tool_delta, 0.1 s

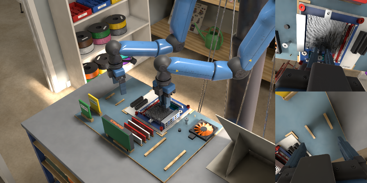R -180 1005 1299, 0 100 0, -42 0 91, 94. L 37 1009 1151, 1 100 0, -71 0 71, 21. Base. Camera 1088, -6 63 78, 100 9 0

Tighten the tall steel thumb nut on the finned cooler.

R500500500 L480493500500500500500 B500500500
